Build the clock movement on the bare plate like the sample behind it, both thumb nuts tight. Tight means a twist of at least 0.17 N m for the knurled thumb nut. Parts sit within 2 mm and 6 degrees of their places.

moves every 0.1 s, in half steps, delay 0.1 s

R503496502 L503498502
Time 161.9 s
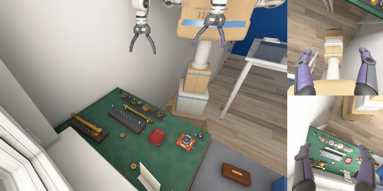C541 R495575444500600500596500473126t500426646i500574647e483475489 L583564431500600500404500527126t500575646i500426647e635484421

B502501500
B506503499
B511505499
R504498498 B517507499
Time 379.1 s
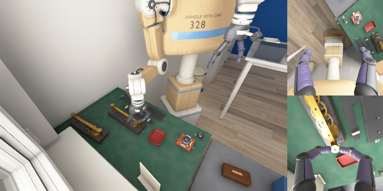C541 R489639360500600501590500543018t500483629i500517630e516588419 L582564378500600500404500471126t500575646i500426647e630484398

R501498503499594502500
R502498501500604500500
R502498501500604500500
R502498501499604502500
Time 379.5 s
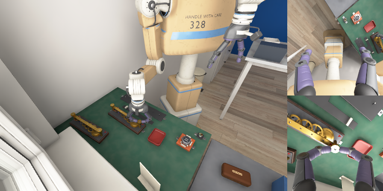C541 R489639360500600500597500475018t500483630i500517630e513588422 L582564378500600500404500471126t500575646i500426647e630484398

R501498503499606502500
R501498503500608500500
R501498503500608500500
R502498501499604502500
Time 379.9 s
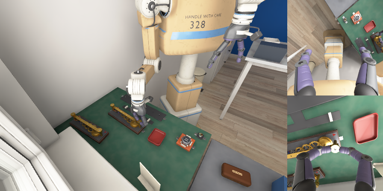C541 R489639360500600500550500413018t500483630i500517630e509589424 L582564378500600500404500471126t500575646i500426647e630484398

R502498501499606502500
R501498503500606500500e487500501
R501498503500606500500
R502498501499606502500
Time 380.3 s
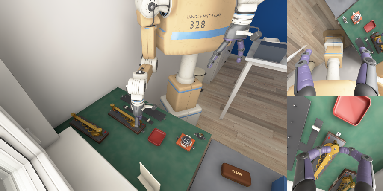C541 R489639360500600500482500402018t500483630i500517630e505589426 L582564378500600500404500471126t500575646i500426647e630484398

R502498501499606502500
R500498500499606502500
R499498502499606502500
R501498503499606502500
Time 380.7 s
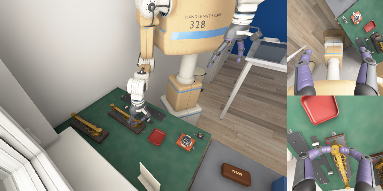C541 R490639360500600500417500444018t500483630i500517630e500589427 L582564378500600500404500471126t500575646i500426647e630484398

R501498503500606500500
R499498502500606500500
R500498500499606502500
R502498501499606502500
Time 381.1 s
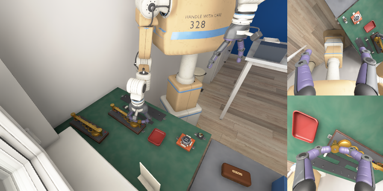C541 R489639360500600500404500529018t500482630i500517630e496588427 L582564378500600500404500471126t500575646i500426647e630484398

R501498503500606500500
R501498503502604501500
R502498501502596501500
R501498503500562500500
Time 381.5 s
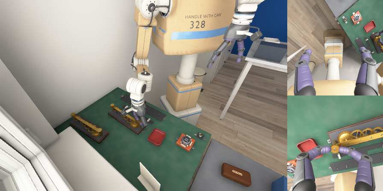C541 R489639360500600500454500589018t500483630i500517630e491588425 L582564378500600500404500471126t500575646i500426647e630484398

R501498503500522500500
hold
hold
Rt500506497i500489495
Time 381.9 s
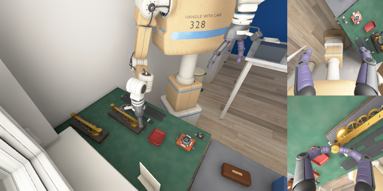C541 R489639360500600500481500598018t500483630i500517630e489587424 L582564378500600500404500471126t500575646i500426647e630484398

R502498501499496502500t500502499i500496498
R502498501499484502500t500499500i500501500
R501498503500466500500t500497500i500503500
R501498503500436500500t500496500i500503500
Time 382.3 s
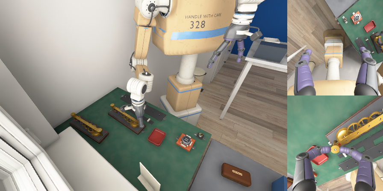C541 R489640360500600500472500596021t500481630i500519630e489587425 L582564378500600500404500471126t500575646i500426647e630484398

R502496501500408500500e529504507
R502496501498394499500
R502496504499392497500
R501498503500394500500
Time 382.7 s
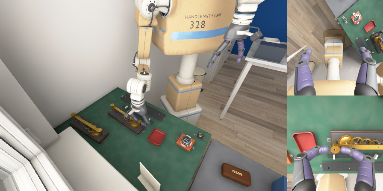C541 R489639360500600500418500557026t500478630i500521630e494588426 L582564378500600500404500471126t500575646i500426647e631484398

R501498503500392500500
R501498503500392500500
R501496503498396499500
R502496501499396497500
